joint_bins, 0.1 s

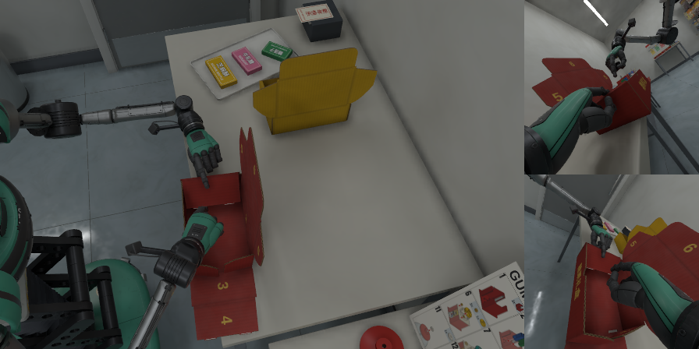R joints 28 38 -24 121 59 -67 -13, 467 -76 878, 12 19 -97, 56 80 23, 0, tips 32 78 94, 29 110 122, 5 40 64, -10 37 59, -22 38 55. L joints 37 30 -25 67 120 -77 -92, 526 116 809, 6 -71 -71, -5 70 -71, 0, tips 33 -79 94, 29 -109 121, 6 -40 64, -10 -37 58, -22 -38 55. Torso joints 218. Base. Camera 450 -546 1842, 18 51 -84, 94 -33 0

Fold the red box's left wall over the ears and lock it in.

132 124 123 121 135 129 115 0 128 128 128 128 128 128 128 128 128 128 128 128 128 128 128 128 128 128 128 128 128 128 0 128 128 128 128 128 128 128 128 128 128 128 128 128 128 128 128 128 128 128
